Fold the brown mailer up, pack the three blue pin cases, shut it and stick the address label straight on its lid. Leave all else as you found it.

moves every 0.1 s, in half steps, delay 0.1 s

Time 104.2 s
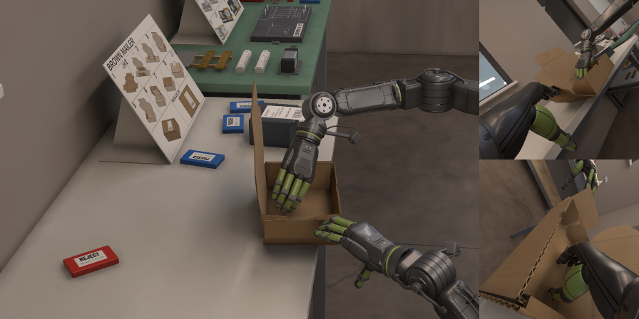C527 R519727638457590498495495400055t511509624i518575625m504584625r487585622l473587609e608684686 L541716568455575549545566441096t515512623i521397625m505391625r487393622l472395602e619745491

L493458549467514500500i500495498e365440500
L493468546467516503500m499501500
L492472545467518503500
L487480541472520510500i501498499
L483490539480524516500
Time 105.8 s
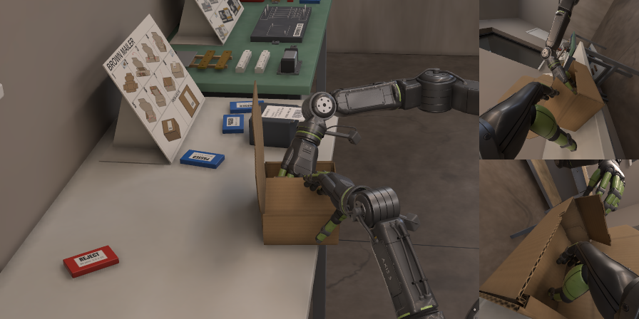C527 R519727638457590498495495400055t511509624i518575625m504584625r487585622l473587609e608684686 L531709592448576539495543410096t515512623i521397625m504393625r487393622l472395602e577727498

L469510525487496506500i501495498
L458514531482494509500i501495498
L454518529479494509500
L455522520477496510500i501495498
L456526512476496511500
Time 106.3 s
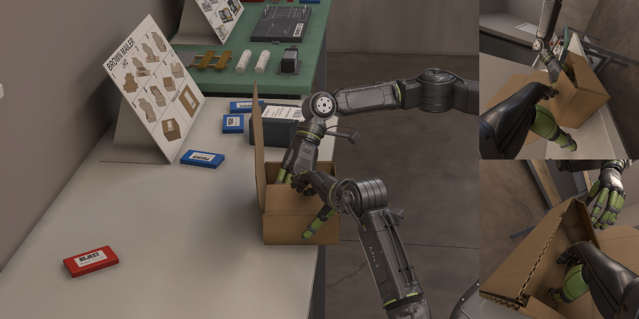C527 R519727638457590498495495400055t511509624i518575625m504584625r487585622l473587609e608684686 L524711597442577528495531405096t515512623i521394624m504393625r487393622l472395602e571725505

L460532504472496512500i500497499
L466536496469498512500
L478526495479498509500i500501500
L490512497
Li500505502
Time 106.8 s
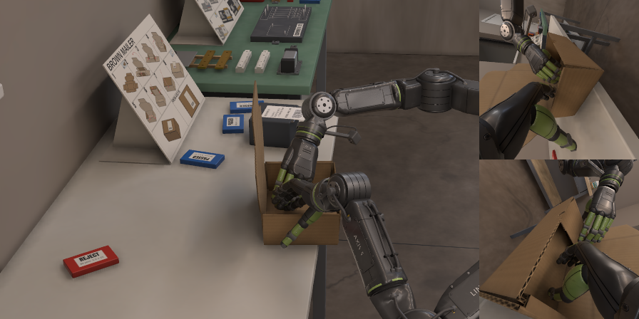C527 R519727638457590498495495400055t511509624i518575625m504584625r487585622l473587609e608684686 L515719597434575510495509401096t515512623i521388622m504393625r487393622l472395602e566722510

L497502500497500500500i500507503
Li500508503
Li501508503
Li501508503
Li500508503
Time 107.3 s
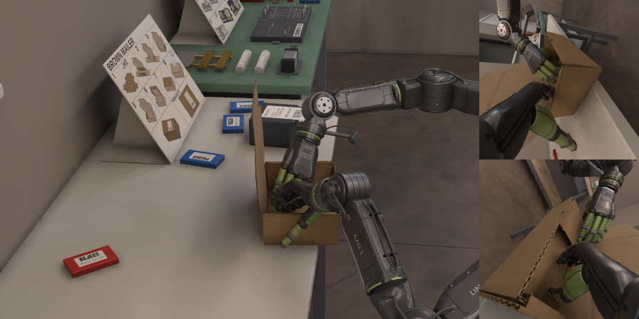C527 R519727638457590498495495400055t511510624i518575625m504584625r487585622l473587609e608684686 L514719597433574508495507400096t515512623i521391623m504393625r487393622l472395602e566722510

Li500509503
hold
Li500508502
Li499508502
Li499508502
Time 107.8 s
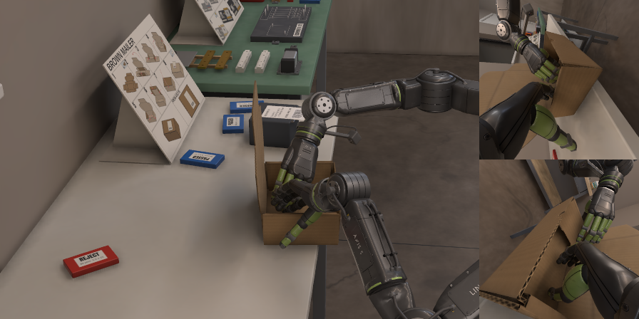C527 R519727638457590498495495400055t511510624i518575625m504584625r487585622l473587609e608684686 L514719597433574508495506400096t515512623i522394624m504393625r487393622l472395602e566722510

Li499509502
Lt500492501i500508503m500509500r500509500l500506503
L498500501t500489501i500505501m500513500r500512500l501509505
L498502504501500502500t500485501i500504501m500512500r500511500
L497502505t500487500i500499500m500512500r500512500l500506503
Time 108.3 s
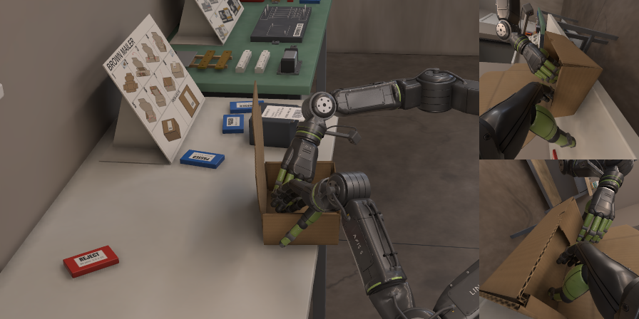C527 R519727638457590498495495400055t511510624i518575625m504584625r487585622l473587609e608684686 L514719597433574508495506400095t515507624i521396625m504399625r487399622l472399604e566722510

L497502505t500488500m500512500r500512500l500508503
L498502507t500488500m500512500r500512500l500510502
L499502506t500487500m500499500r500512500l500511501
L498502504500498500500t500499500i501500500m501500500r500494500l500504501
L498502504501500502500t500498500i500503501m500501500r500489500l500492499
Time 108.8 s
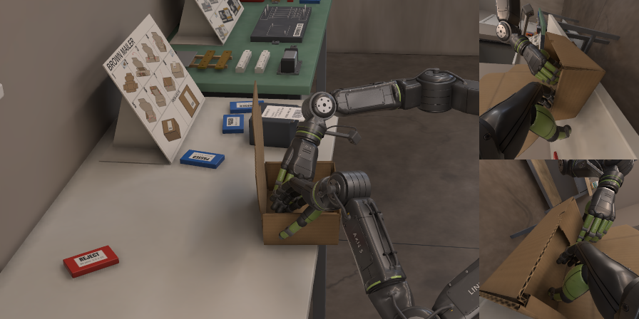C527 R519727638457590498495495400055t511510624i518575625m504584625r487585622l473587609e608684686 L514719599433573509495507400064t515485625i521397625m504414625r487420622l473416609e566722511

L499502508
L499502508
L499502506
L499502506500500500500
L499500508
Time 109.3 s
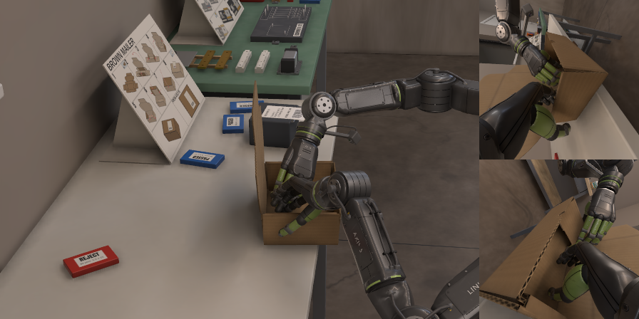C527 R519727638458590498495495400055t511509624i518575625m504584625r487585622l473587609e608684686 L514719601432573509495508400061t515483625i520400626m503414625r487409622l472408608e566723513

L499500508501500502500t500497500i501503501m501503500r500503500l500503501
L499502506
L499502506t500497499r500503500
L498502507t500498499i500502500m500502500r500502500l500501500
L501502507497500500500i500502500m500502500l500501500
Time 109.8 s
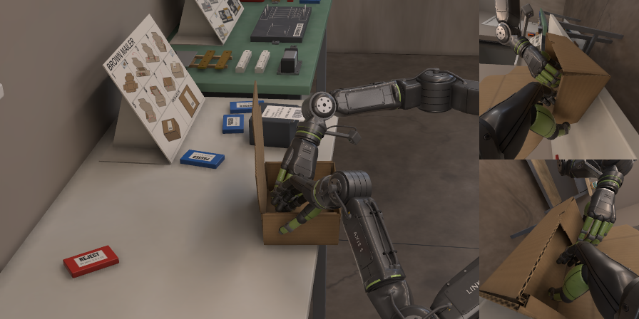C527 R519727638458590498495495400055t511509624i518575625m504584625r487585622l473587609e608684686 L514719603431572510494509401055t516480624i521402627m504417625r487412622l472411609e566723514

L502506503493500498500t500498500i500502500m500502500r500502500l500501500
L504512502489500493500m500502500r500502500l500502500
L504516502488500491500i501502500m500502500
L504518502488500491500
L502520499e502506506
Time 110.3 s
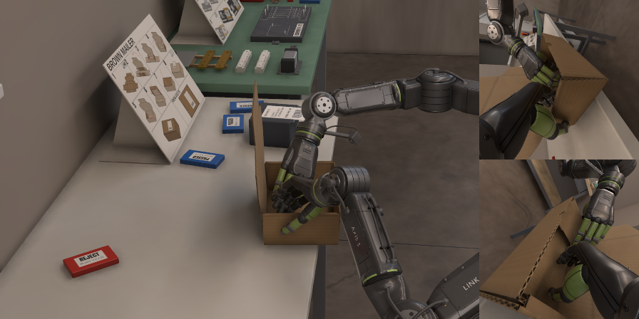C527 R519727638458590498495495400055t511510624i518575625m504584625r487585622l473587609e608684686 L516722604434575505495502400051t516477624i521405627m504418625r488415622l473413609e564722517

L499520496e509512498
L498522494
L496518495
L499510498t500498500i500501500m500503500r500502500l500501500
L499504498
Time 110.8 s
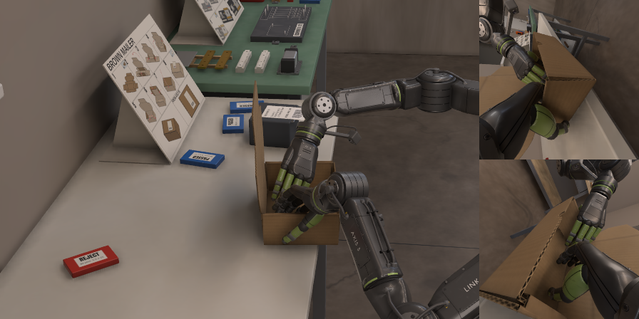C527 R519727638457590498495495400055t511510624i518575625m504584625r487585622l473587609e608684686 L516727603436576503495500400050t516477624i521406627m504418625r488415622l472414609e566724516

Lm500503500l500501500
Lt500499500i500501500m501503500r500501500l500501500
Li500501499
Lt500499499m501503499r500501500l500501500
Lt500498499i500501499m500504499r500502500l500501500
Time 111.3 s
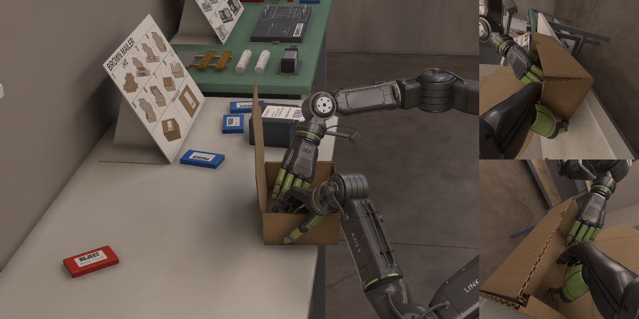C527 R519727638457590498495495400055t511510624i518575625m504584625r487585622l473587609e608684686 L516727603436576503495500400046t516475624i521408626m504420625r488417622l473415609e566724516

Lt500498500i500501500l500502500
Ll500501500
Li500501500m500504500r500501500l500501500
L499500498t500499500r500501500
L499500496t500498500i500502500m500505500l500501500
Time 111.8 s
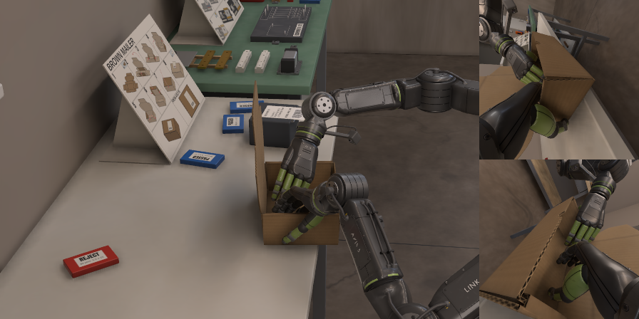C527 R519727638458590498495495400055t511510624i518575625m504584625r487585622l473587609e608684686 L516727603436576503495499400043t516473624i521410626m504421625r488419622l473418609e566724516

L498500494t500496499i500502500r500502500l500501500
L498500494t500496499i500503500m501506499l500501500
L498498494t500496499i500503500r500502500l500502500
L498498494t500495499i500503500m500507499
L499498496t500495499i500503500m500507499r500502500l500502500
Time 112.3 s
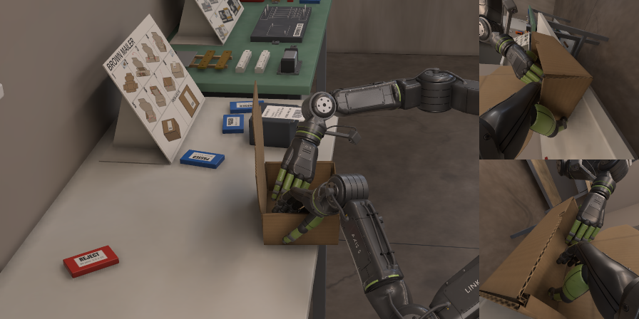C527 R519727638458591498495495400055t511510624i518575625m504584625r487585622l473587609e608684686 L516727602436577503495499400036t516469623i521414626m504422626r488422622l472420609e566724515

L499498496t500494499i500503500m500507499
L499496496t500493499i500504500m500508499r500502500l500502500
L499496498t500492498i500505500m500508498r500503500l500503500
L500494500t500491497i500505499m500509498r500504500l500503500
L500494500t500490497i500505499m500510498r500504500l500503500
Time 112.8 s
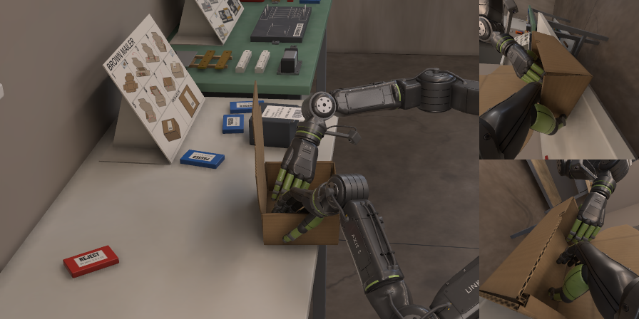C527 R519727638458591498495495400055t511509624i518575625m504584625r487585622l473587609e608684686 L516727601436577503495499400026t516464622i521420626m504427626r488425622l472423609e566724515

L500492500t500489496i500505499l500503500
L500492500t500487496i500504500m500511498r500502500
L500490500t500486495i500505500m500511497l500502500
L500490500t500484494i500505499m500512496r500502500l500502500
L500490500t500482493i500506499m501512496r500502500l500503500
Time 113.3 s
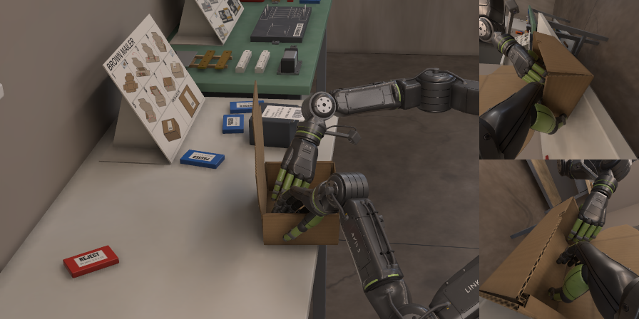C527 R519727638458591498495495400055t511509624i518575625m504584625r487585622l473587609e608684686 L516726601436577503495499400022t517463623i521424625m504428626r488429622l472427609e566723515

L500490500t499481492m501513496r500502500
L500490500t499480492i499507499
Lt499479491m500514496r500501500
Lt499478491i500508499
Lt499477489m500515495r500501500l500501500
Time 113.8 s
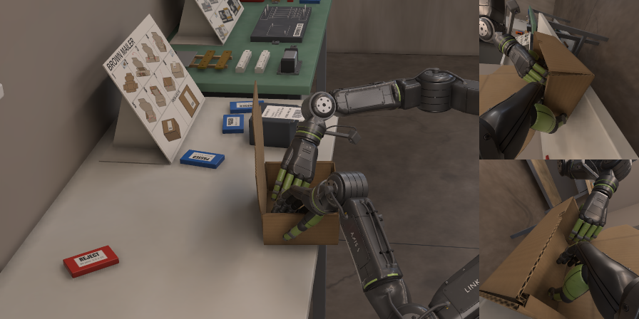C527 R519727638458591498495495400055t511509624i518575625m504584625r487585622l473587609e608684686 L516725601436577503495499400020t518462623i521425625m504429626r488431622l472429609e565723515

Lt499475489i500509499m500516495r500501500
Lt499474488i499510498r500501500l500501500
Lt499473487i499511498m501516495r500501500l500501500
Lt499471486i500511498m501517494r500502500l500502500
hold
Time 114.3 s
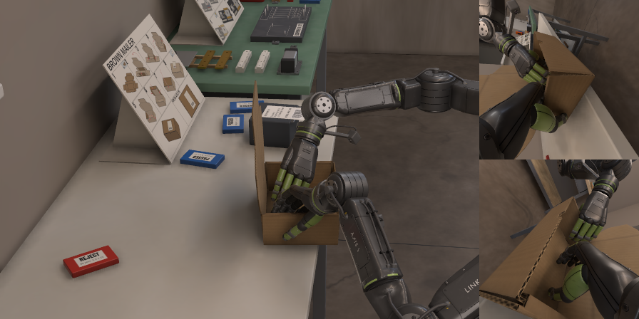C527 R519727638458591498495495400055t511509624i518575625m504584625r487585622l473587609e608684686 L516725601436577503494499400018t518462623i521427625m504430627r488432622l472431609e565723515

L501494502t499475488i500509498m500514495
L501498504t499491497i499502500m500504499r500499500l500499500
L502502506t500502500i499497500m500497500r500498500l500498500
L502508506t500504500i500495500m500495500r500496500l500497500
L502512506r500498500
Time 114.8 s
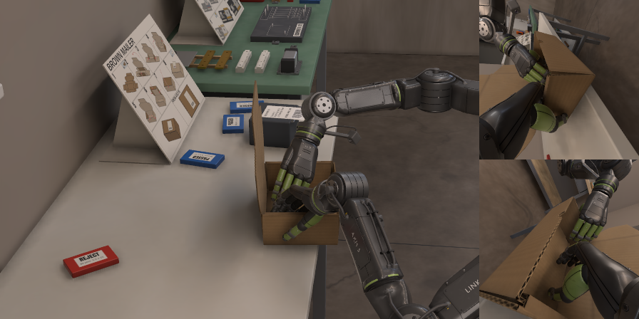C527 R519727638458591498495495400055t511509624i518575625m504584625r487585622l473587609e608684686 L515725601435576503495500400020t519464624i520427625m505430627r488432622l472431609e565723515

L501514502
hold
Lt500497499
Li500501500
Lt497504501i500499501m500508499r500506500l500505500
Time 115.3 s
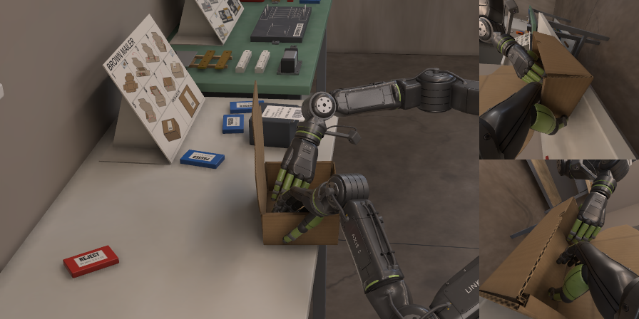C527 R519727638457590498495495400055t511509624i518575625m504584625r487585622l473587609e608684686 L516727601435576503495500400026t518466624i521424625m505427627r488430622l472429609e566724515

Lt499494498i500505500m500506498r500501500l501500500
Lt501480492i500512498m500508496
Lt503469486i500517496m500509496l500498500
Lt503472487m500509497
Li499514497m500510497r500501500l500501500
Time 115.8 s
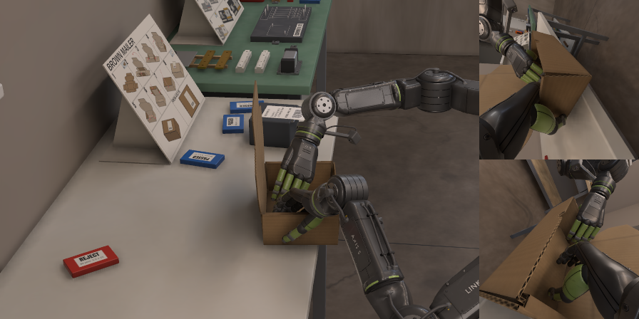C527 R519727638458591498495495400055t511509624i518575625m504584625r487585622l473587609e608684686 L515727601436577503495499400017t516462622i521429624m504431625r488432622l473430609e566724515

Lt503474488i499514497m500511497r500502500l500502500
hold
Lt503473487r500502500l500502500
L501498504
hold
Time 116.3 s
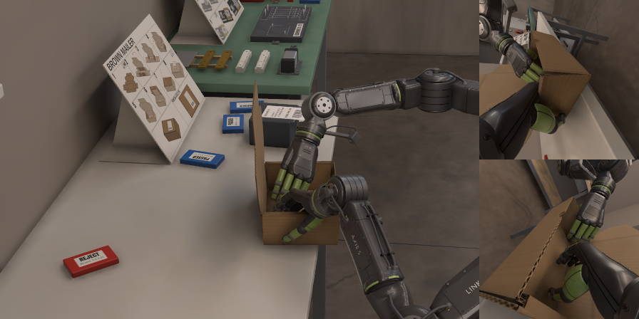C527 R519727638458591498495495400055t511509624i518575625m504584625r487585622l473587609e608684686 L515727600436577502495499400012t516461622i521433624m504435625r488434622l472432609e566724514

L501494504
L501492504
L501490504t503473487i500512497m500510497r500502500l500502500
L501488504503502500500
L502486506t503473487l500502500
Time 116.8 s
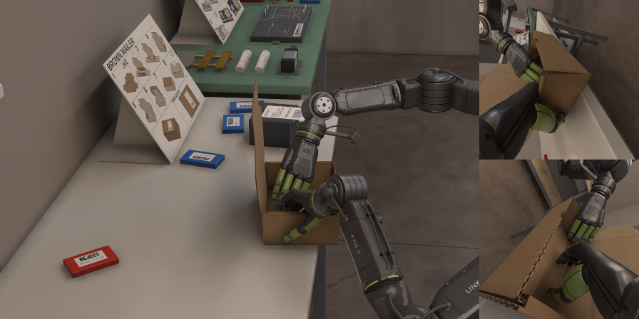C527 R519727638458591498495495400055t511509624i518575625m504584625r487585622l473587609e608684686 L515727600436577502495498400008t516459622i521436624m504436625r488435622l472433609e566723514

Lt503473486i499510497m501509497r500502500l500502500
Lt502473486l500502500
Lt502472486r500502500l500502500
Lm500508497
hold
L502490509t501475487i500507497m500507497r500505498
L501498507502502506500t500480491i500504499m500506498
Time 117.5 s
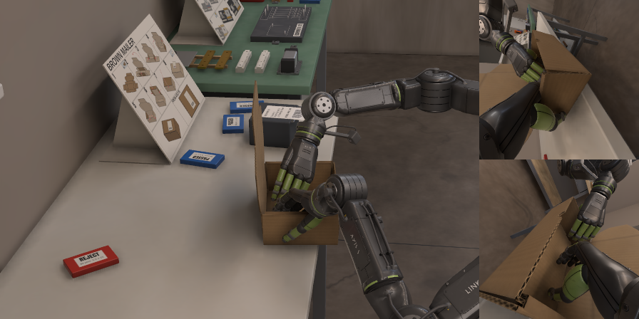C527 R519727638458591498495495400055t511509624i518575625m504584625r487585622l473587609e608684686 L515727600437577502495499400004t517458623i520439624m504439625r488438622l472437609e566723514

L499506508503502510500t499483492i500502499m500505498r500503499
L498514507503500513500t499486494i500501500m500504499
L497522505503500513500t498487495i500499500m500503499r500502499
L497524505500502510500t498488495m500502499
Lt500488496
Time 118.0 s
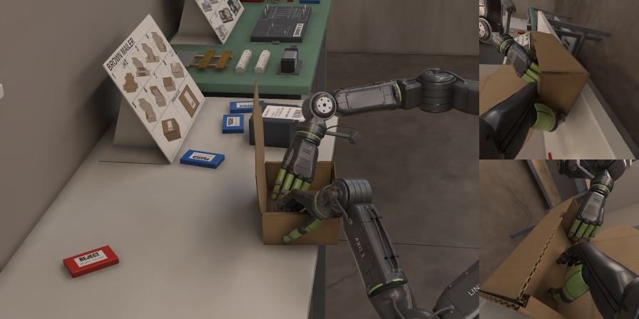C527 R519727638457590498495495400055t511509624i518575625m504584625r487585622l473587609e608684686 L515727600432573503496500400006t517459623i521438624m504439625r487439622l472437609e567725513

Lt500489496
hold
Lt500489496
L497522502499502508500t500491497r500501500
L497524502t500497499m500501500
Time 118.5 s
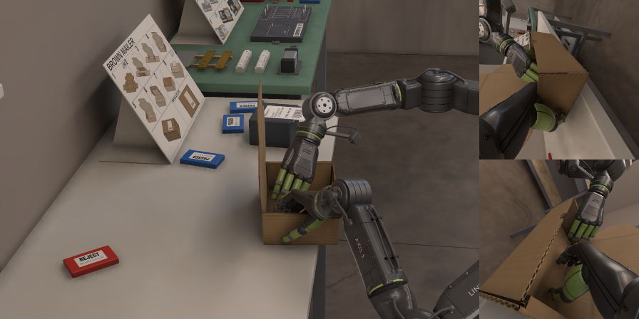C527 R519727638457590498495495400055t511509624i518575625m504584625r487585622l473587609e608684686 L515727600432573503495500400007t517460623i521438624m504439625r487439621l472437609e567725513

L495528504t500501500i500499500m500499500r500499500l500499500
L497532502t500503500i500497500m500497500r500497500l500497500
L498534501t500504500i500495500m500494500r500494500l500494500
L497534500t499520500i500483501m500486500r500490500l499485500
Lt499531499i500477502m500484501r500484501l499480500
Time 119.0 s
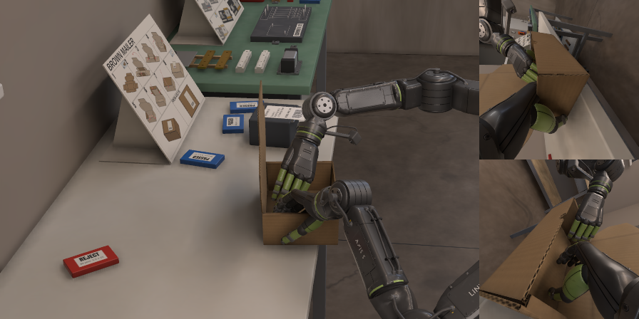C527 R519727638457590498495495400055t511510624i518575625m504584625r487585622l473587609e608684686 L515727601432573504495501400014t516465624i521435624m504436625r487436621l472434609e567725513

Lt499524500i500484502m500484501l500485500
L495530497t499510500i500496500r500488500l501493499
L496518498
R503528500 L499500498t500498500l501499500
R500496510 L504472502498500501500t500499500
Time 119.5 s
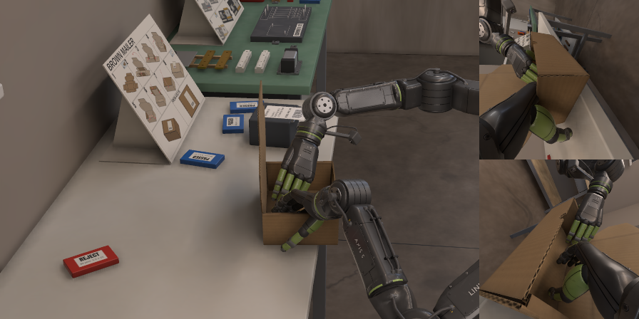C527 R519727638457590498495495400055t511510624i518576625m504584625r487585622l473587609e608684686 L515728601433574504495500400061t515492624i521416625m504416626r487416622l472414609e567725513

R499454521503498495500 L512442503499500488500
R504410518i502504500 L518422504501502482500
R513388510t500499500e502440503 L521420507500502477500
R520404522i500501500e510446510 L511440527500500477500
R523424548i500501500 L498462550501502476500
